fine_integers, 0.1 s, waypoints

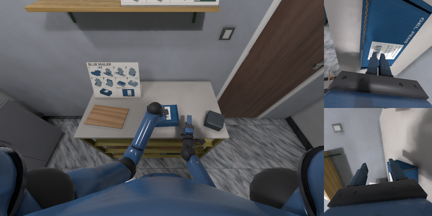R 476 -175 951, 97 -17 -17, -18 -1 -98, 61. L 540 -18 911, 36 -24 -90, 93 14 34, 10. Base. Head 0 55. Camera 103 -1 1628, 57 0 -82, 0 -100 0
47553,-17460,95095,-12695,14596,-12644,6105,54001,-1805,91102,18063,19951,908,1000,0,0,0,2,9600

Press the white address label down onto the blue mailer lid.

47539,-17409,95173,-12620,14536,-12768,6105,53999,-253,92235,17971,20002,847,1200,63,9,1,173,9617
